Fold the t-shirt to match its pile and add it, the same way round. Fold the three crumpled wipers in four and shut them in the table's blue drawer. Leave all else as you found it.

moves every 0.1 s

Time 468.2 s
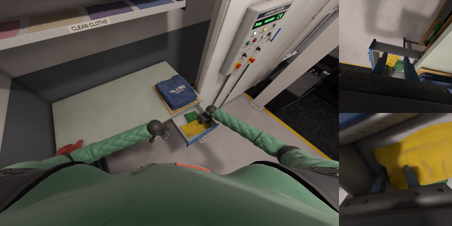C558 R581743375494600501410495456043e651644276 L500695327532593520447500585040e367657268 E500558

R498502499499500501492
hold
R498502498500500501493
hold
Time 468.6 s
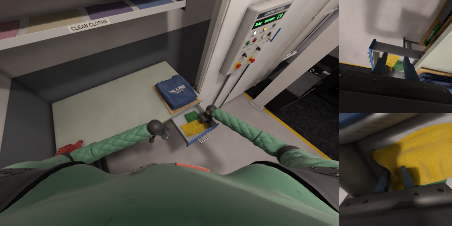C558 R581743375493600501410494456028e651644276 L499695327532593520447500585040e367657268 E500558

R499501498500500501492
hold
R500501498500500500493
hold
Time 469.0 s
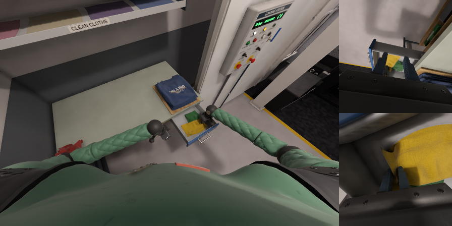C558 R581743375492600501411493456015e651644276 L500695327532593520447500585040e367657268 E500558

hold
R500501498499500500492
R500501498499500500492
hold
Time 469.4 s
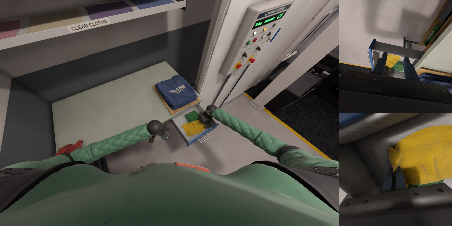C558 R581743374492600500411492456005e651644276 L500695327532593520447500585040e367657268 E500558

hold
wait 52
R499496498500502499500
R499491498500504499500
R498485498501505500500
